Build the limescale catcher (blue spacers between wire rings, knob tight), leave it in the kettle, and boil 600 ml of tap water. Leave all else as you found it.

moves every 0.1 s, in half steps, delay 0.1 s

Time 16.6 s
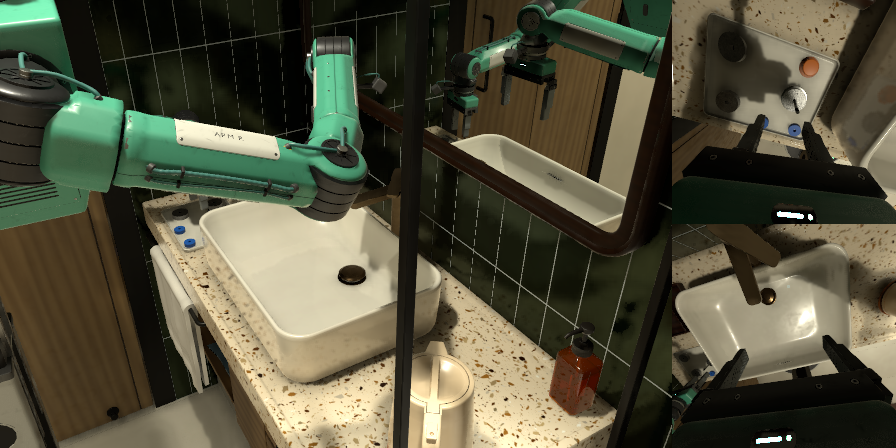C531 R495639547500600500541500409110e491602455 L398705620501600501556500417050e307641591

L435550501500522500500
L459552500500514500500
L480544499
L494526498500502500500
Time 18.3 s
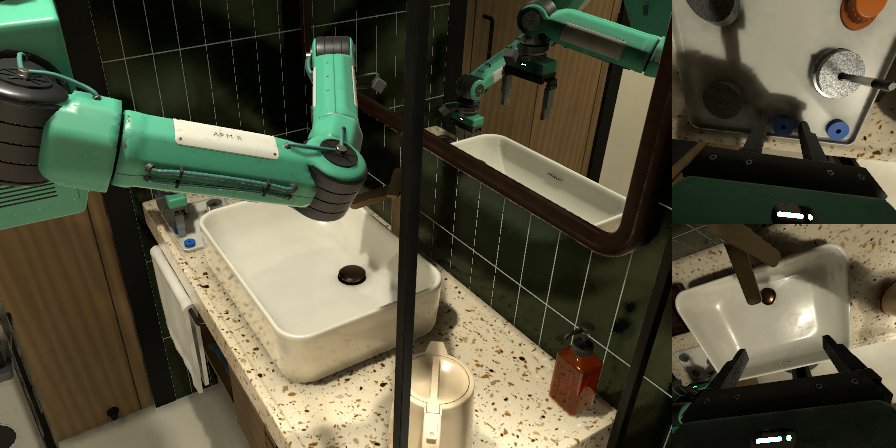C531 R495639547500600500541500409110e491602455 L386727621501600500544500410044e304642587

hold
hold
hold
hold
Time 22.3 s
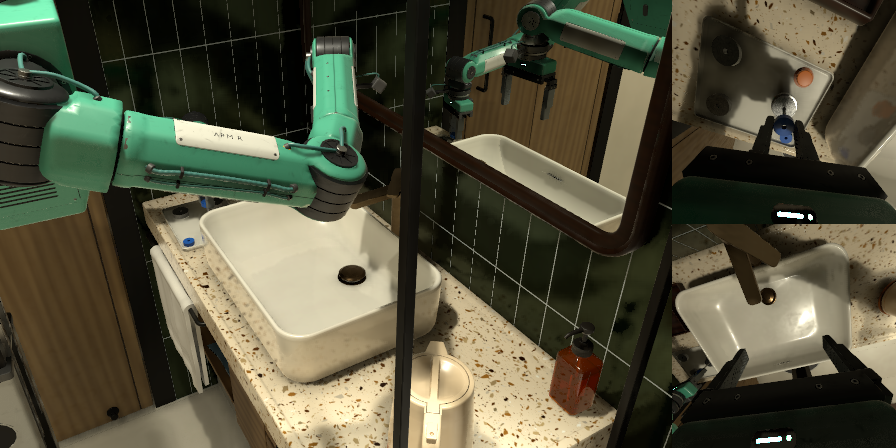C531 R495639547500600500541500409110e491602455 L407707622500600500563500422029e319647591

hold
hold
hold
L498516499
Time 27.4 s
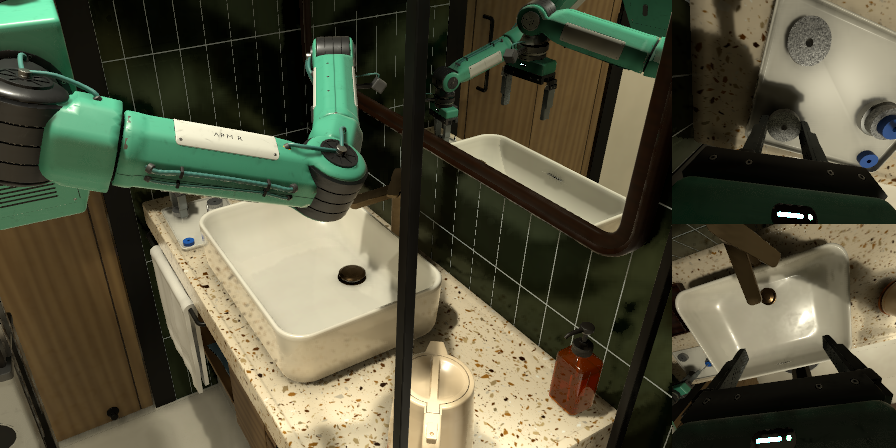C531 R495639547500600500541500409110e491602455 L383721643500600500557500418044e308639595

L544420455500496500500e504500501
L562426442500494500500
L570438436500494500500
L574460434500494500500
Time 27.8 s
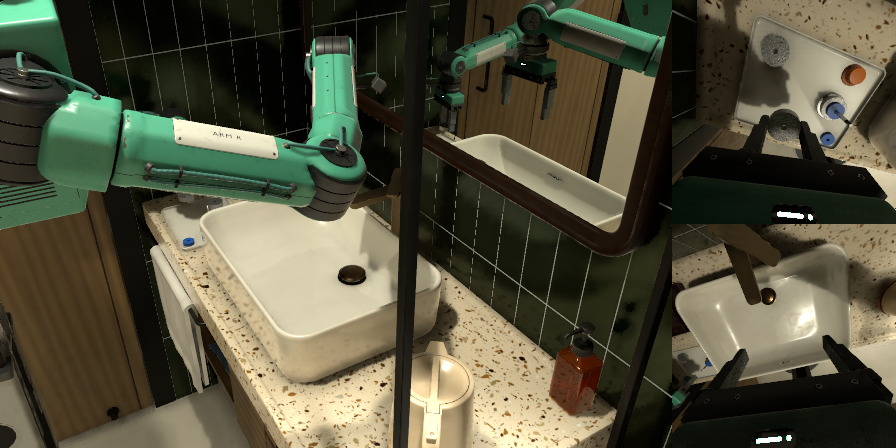C531 R495639547500600500541500409110e491602455 L394706633500600501560500420044e310640594

L571482434500494500500
L557496446
L540502460498498499500
L519502479498498499500
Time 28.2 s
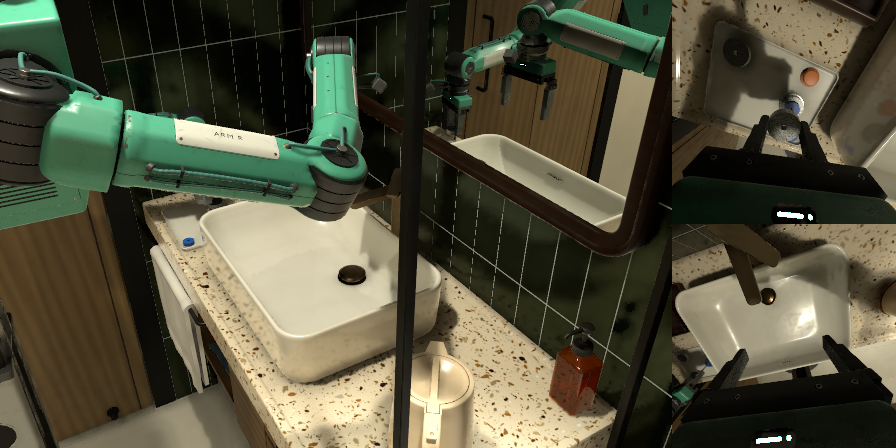C531 R495639547500600500541500409110e491602455 L406705622500600500562500422044e318645592

hold
hold
hold
hold
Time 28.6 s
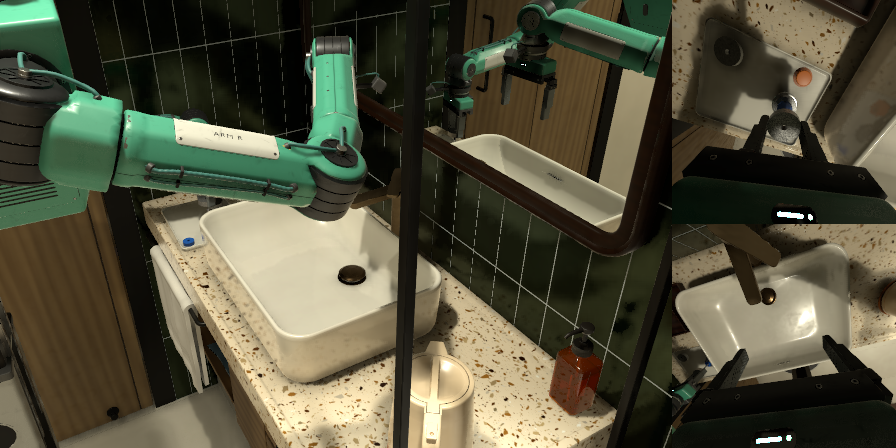C531 R495639547500600500541500409110e491602455 L407705622500600500563500422044e319646592

L500498497
L498500496
L499504494
L498508496
L498508496
L498508496
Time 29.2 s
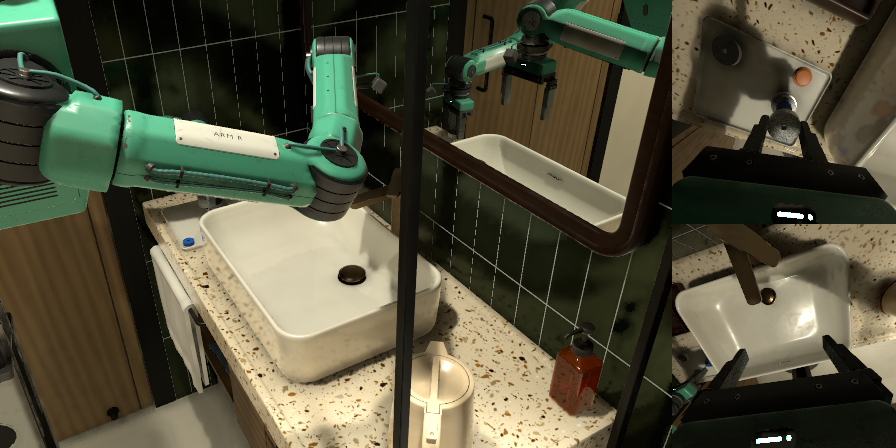C531 R495639547500600500541500409110e491602455 L407707621500600500563500422044e319646592

L500508497
L498504499
hold
hold
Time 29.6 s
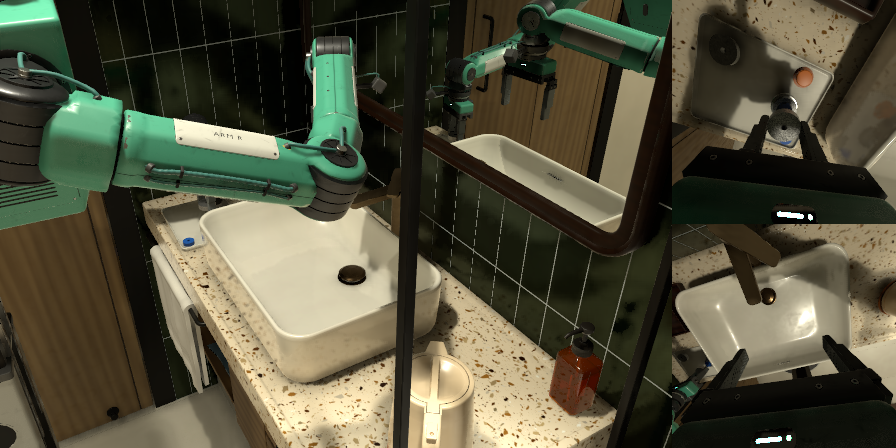C531 R495639547500600500541500409110e491602455 L407708621500600500563500422044e319647591

hold
L500520497
L500542497
L500550497
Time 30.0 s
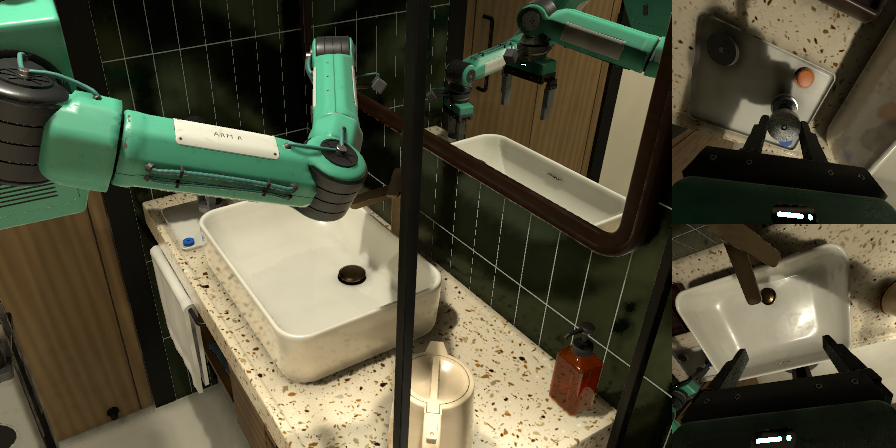C531 R495639547500600500541500409110e491602455 L407713621500600500563500422044e320648590

L498540499
L500524497
hold
hold
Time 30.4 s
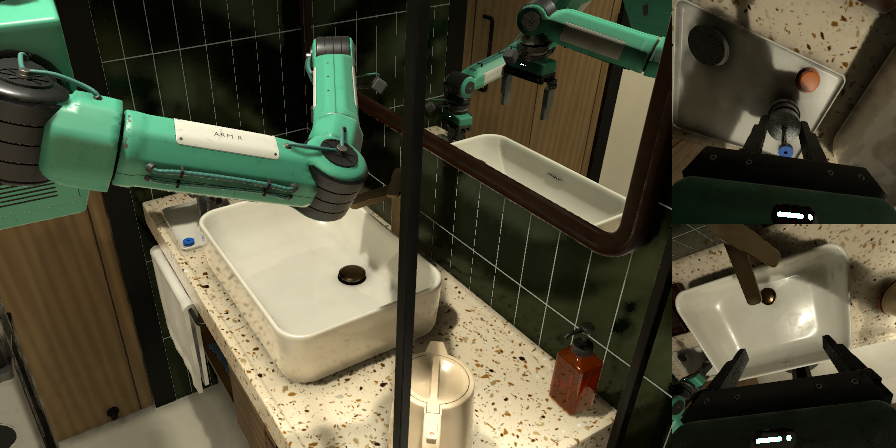C531 R495639547500600500541500409110e491602455 L407719621501600500563500422044e321649589

L497498497
L497498497500500500512
hold
hold
hold
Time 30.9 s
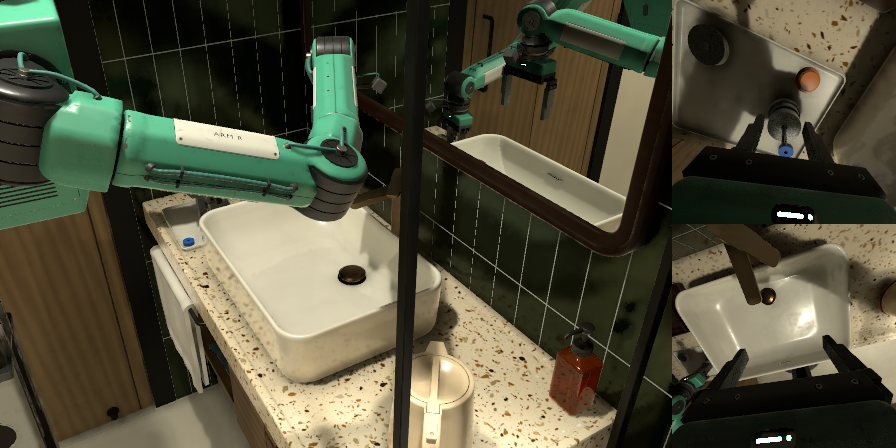C531 R495639547500600500541500409110e491602455 L407719621500600500563500422056e321649589

L500492497
L501470498
L500444497
L490428487500504500500
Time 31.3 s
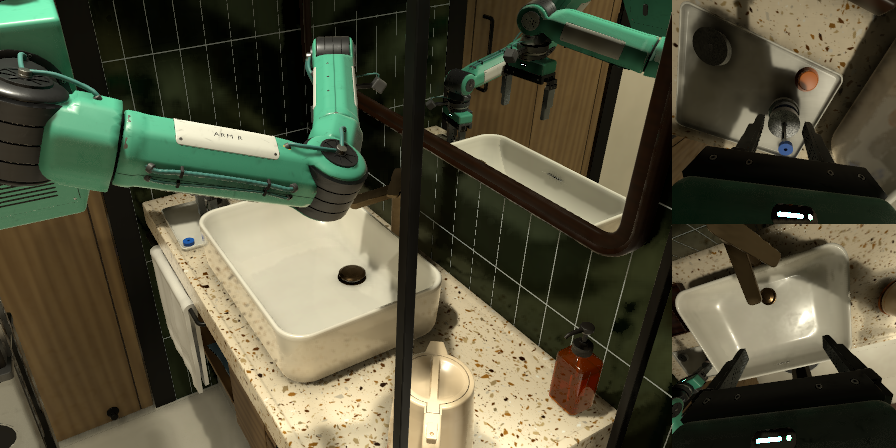C531 R495639547500600500541500409110e491602455 L407713621501600500563500422056e320648590

L479430472500508500495
L459462452500516500500
L446502436500524500490
L448540440502526501500
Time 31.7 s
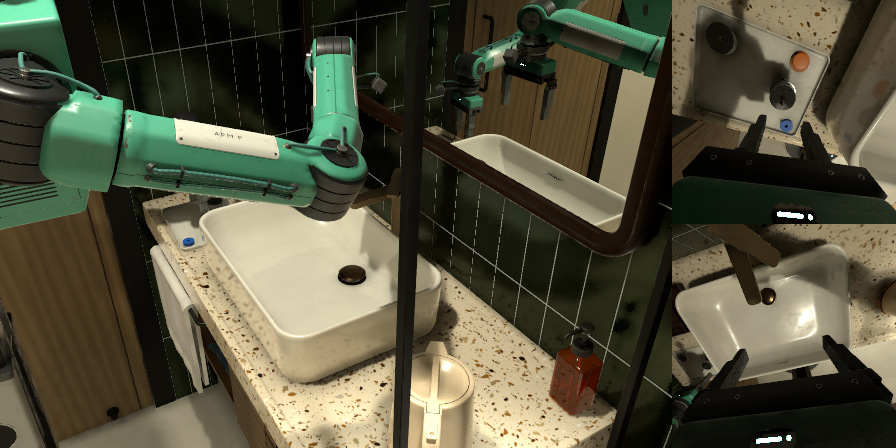C531 R495639547500600500541500409110e491602455 L400705613501600500554500416041e310643590

L460558457500522500500
L478556477500512500500
L492542491500506500500
L498522496
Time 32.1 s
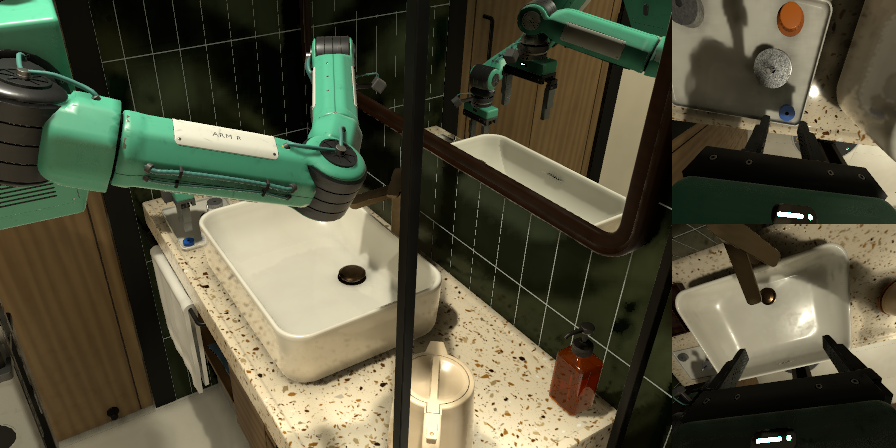C531 R495639547500600500541500409110e491602455 L395716607500600500545500411041e306643586

L500506497
hold
hold
hold
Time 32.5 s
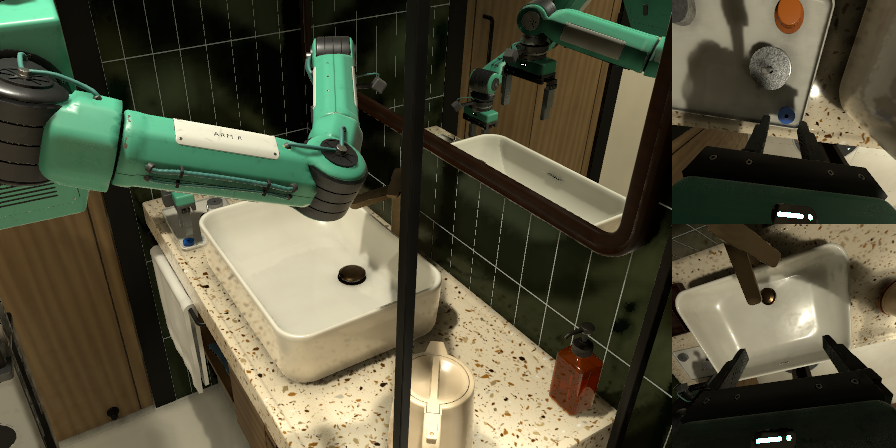C531 R495639547500600500541500409110e491602455 L395717607501600500544500410041e306643586

hold
L500510497
L498522496
L498530496
L500528497
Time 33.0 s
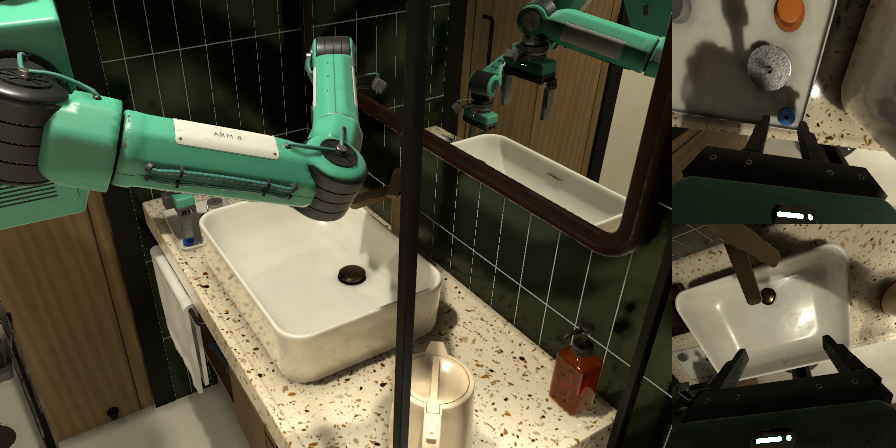C531 R495639547500600500541500409110e491602455 L395721607500600500545500410041e307644585

L500526497
L498520496
L498512496
hold
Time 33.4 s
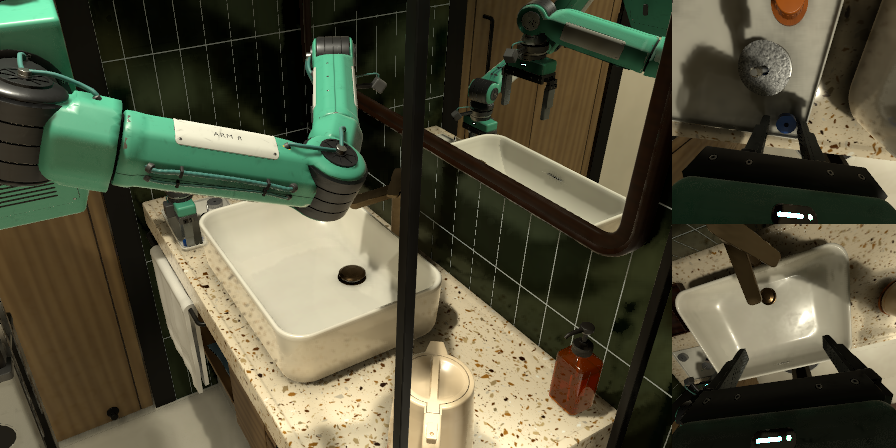C531 R495639547500600500541500409110e491602455 L395726607501600500545500410041e308646584

hold
L500498497500500500485
hold
hold
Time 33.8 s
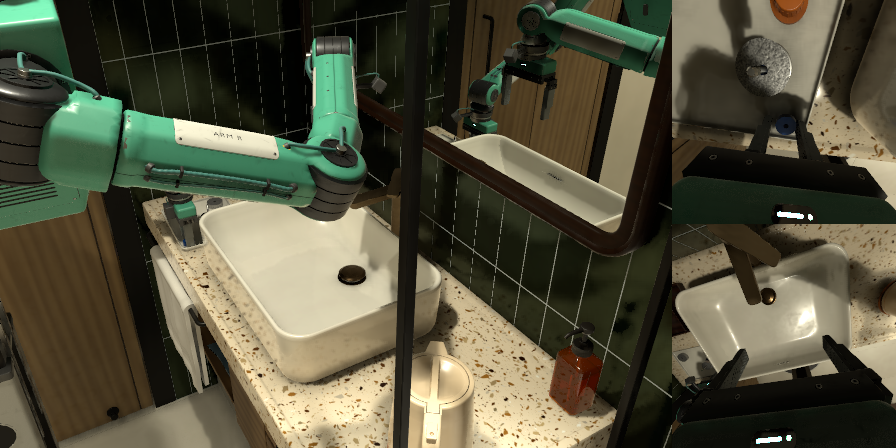C531 R495639547500600500541500409110e491602455 L395726607501600500545500410029e308646584

hold
hold
L498498499500500500497
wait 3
L500474497
L500446497
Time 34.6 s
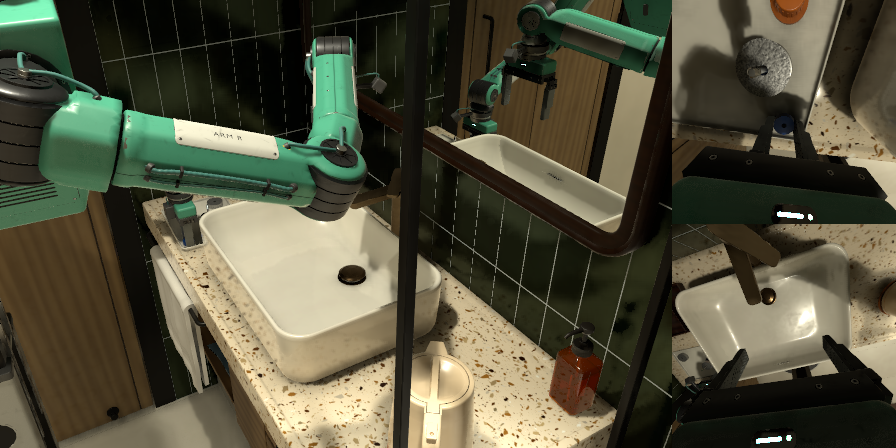C531 R495639547500600500541500409110e491602455 L395725607500600500545500410029e308645584

L500422500500498500500
L506412505500494500500e495486516
L522414520500486500500e516498518
L537428537500480500500
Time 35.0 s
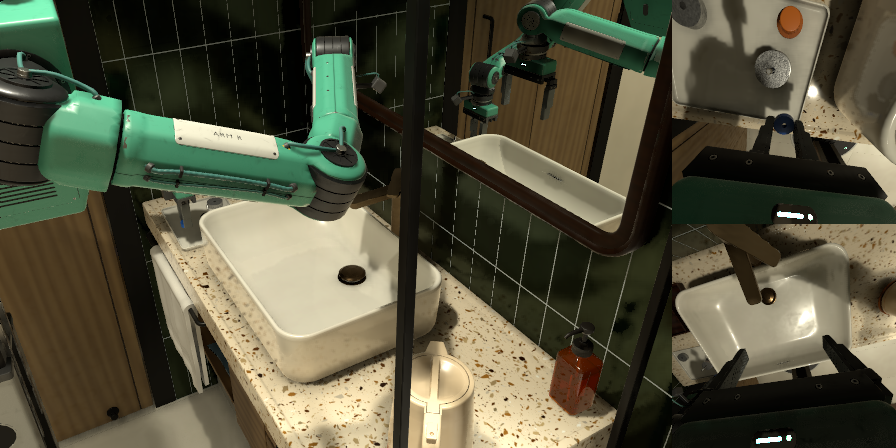C531 R494639547500600500541500409110e491602455 L397708608501600500549500413029e306642588

L547456550500478500500
L549484555500478500500
L538500546500482500500
L525502530500488500500
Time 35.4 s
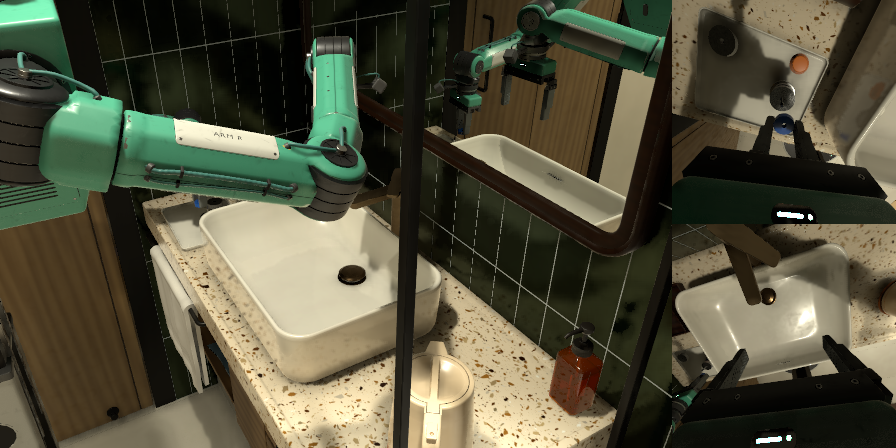C531 R495640547500600500541500409110e491602455 L406703619501600500561499421029e317645592

L510500513
hold
L500498497503500500500
L500498497
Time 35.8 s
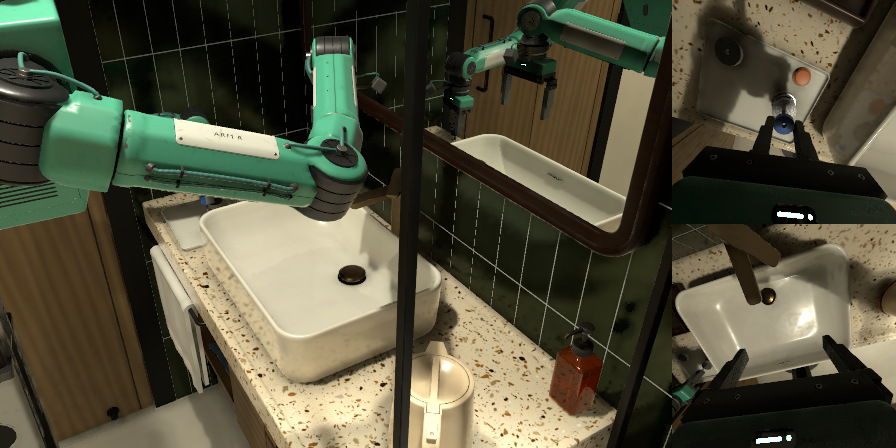C531 R494639547500600500541500409110e491602455 L407704621500600500563500422029e319646592

hold
hold
hold
L497502497
L498506499
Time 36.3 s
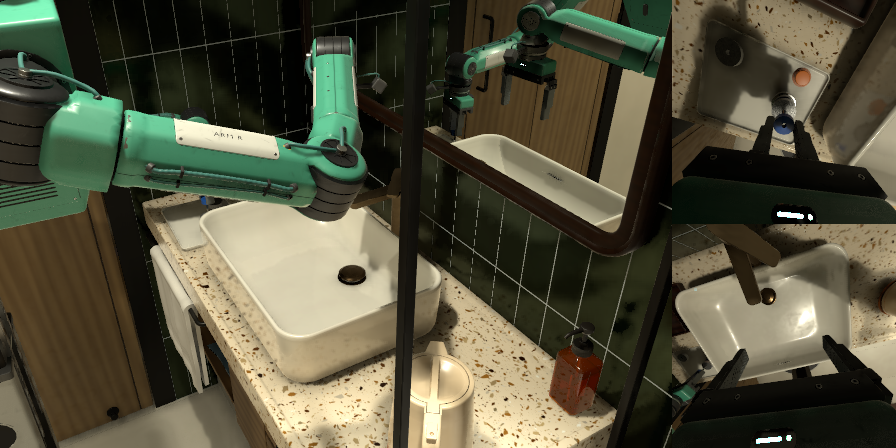C531 R495639547500600500541500409110e491602455 L407704622500600501563500422029e319646592

L500508497
L500508497
L500510497
hold
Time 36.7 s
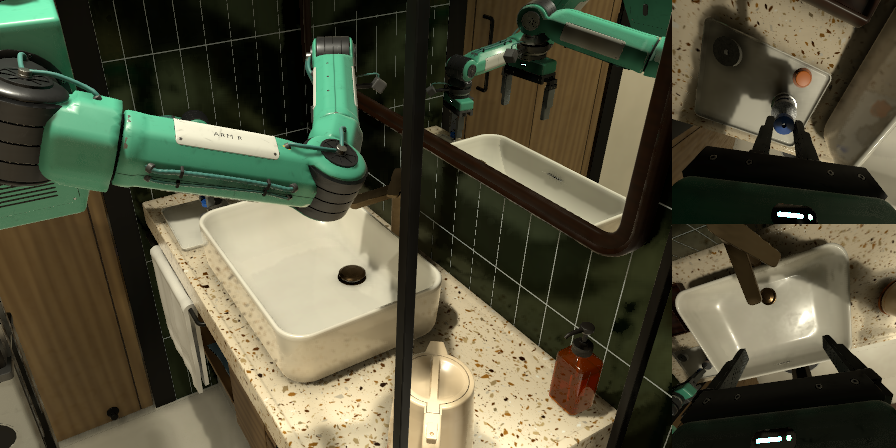C531 R495639547500600500541500409110e491602455 L407706622500600500563500422029e319646592

L497502497
L497498497
hold
hold
L500514497
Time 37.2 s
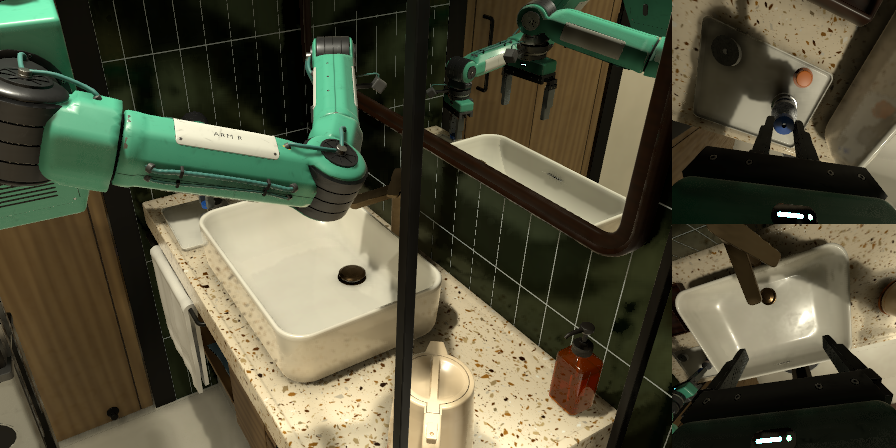C531 R495639547500600500541500409110e491602455 L407707622500600500563500422029e319646592

L500530497
L500534497
L498526499
L498514499
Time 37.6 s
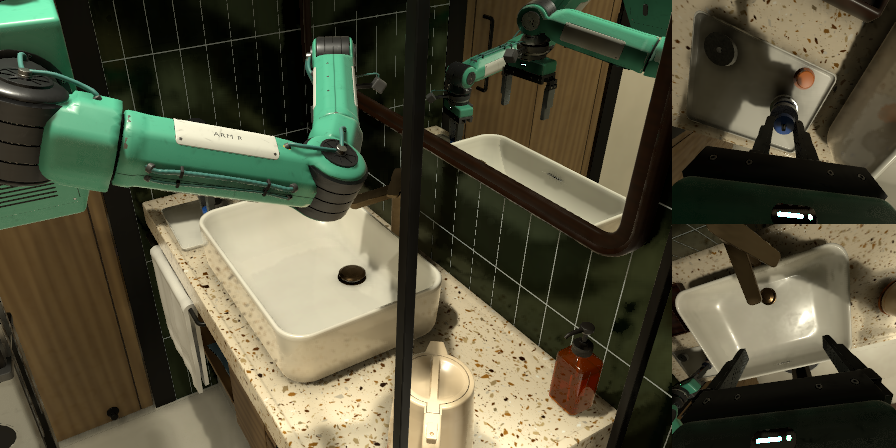C531 R495639547500600500541500409110e491602455 L407713621500600500563500422029e320648590

L500504497
hold
hold
L500498497500500500511
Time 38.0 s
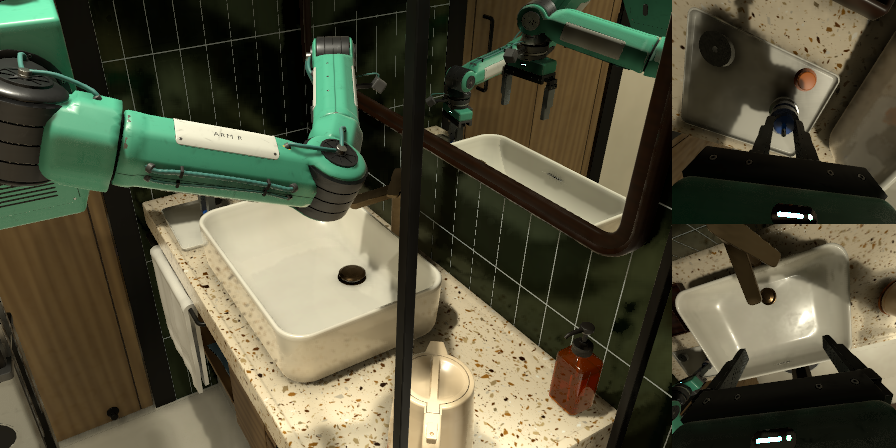C531 R495639547500600500541500409110e491602455 L407714622500600500563500422029e320648590

hold
hold
hold
L497492497
L497472497
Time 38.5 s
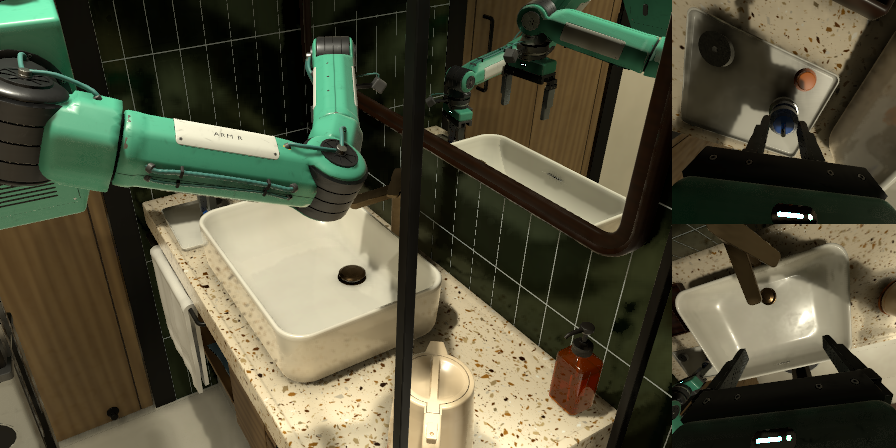C531 R495639547500600500541500409110e491602455 L407714621500600500563500422040e320648590

L497450503
L497446529500492500500
L495458557500484500505
L493482579500476500500
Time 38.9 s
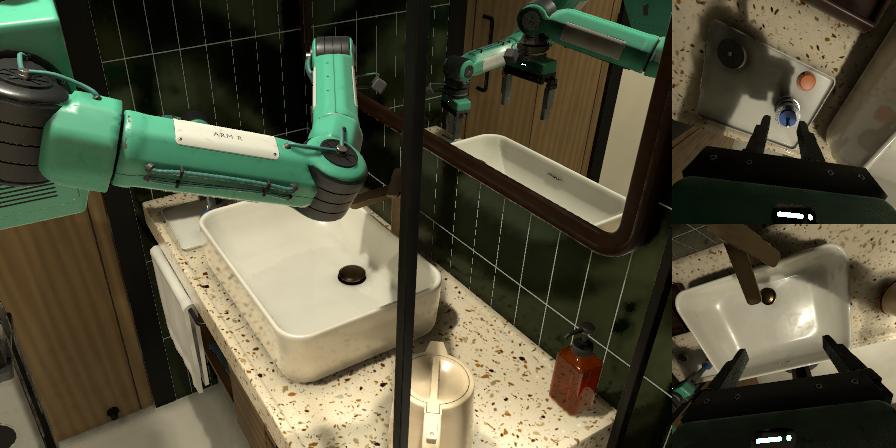C531 R495639547500600500541500409110e491602455 L407705627500600500567500426045e320645594

L493504589500470500509
L492520593500468500500
L491526591500468500506
L493534579501470498500
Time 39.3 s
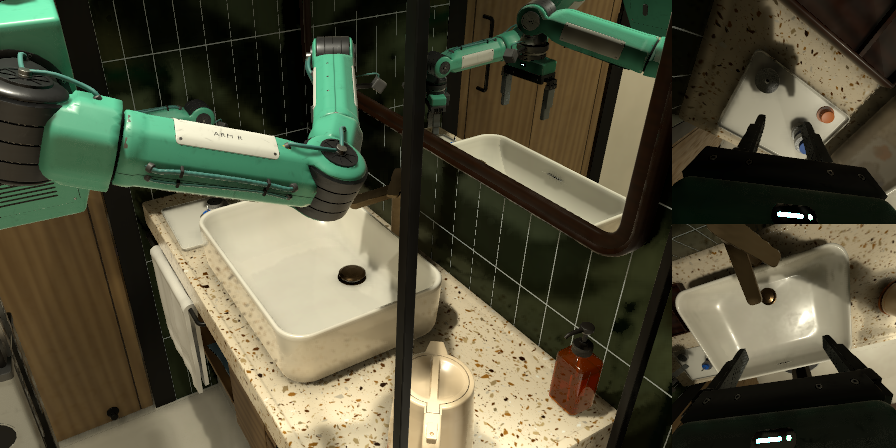C531 R495639547500600500541500409110e491602455 L405708647500600499582500442060e327645597

L494538565501474498500
L495538537503484500500
L499532514
L498520499
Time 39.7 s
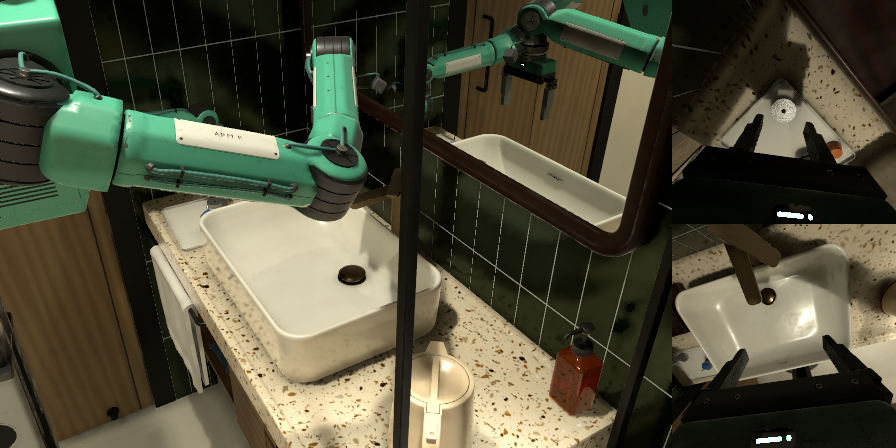C531 R495639547500600500541500409110e491602455 L405716656501600500588500453060e333646598

hold
L498498499500500500500
hold
hold
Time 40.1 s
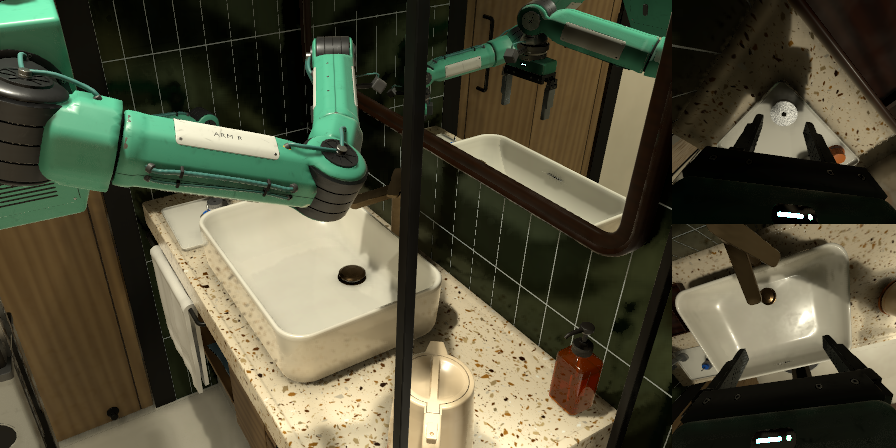C531 R495639547500600500541500409110e491602455 L405717656501600500588499453060e333646598

hold
L500518497
L498538499
L498544499
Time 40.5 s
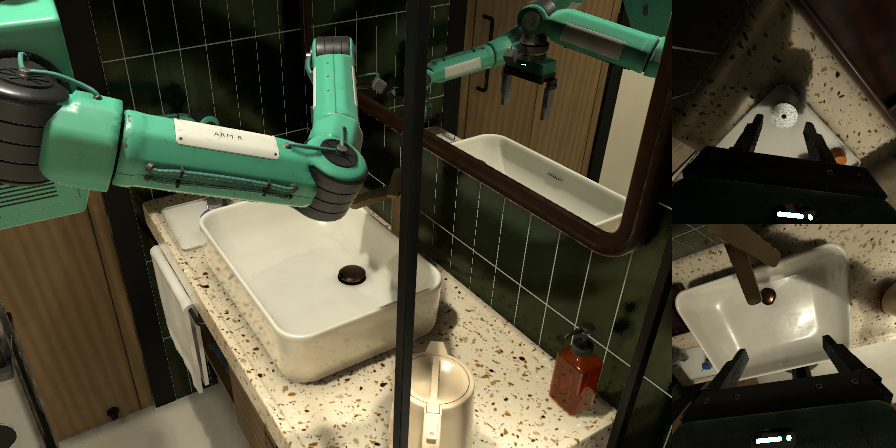C531 R495639547500600500541500409110e491602455 L405722656501600500588499453060e335647598

L499536502
L500520500
hold
hold
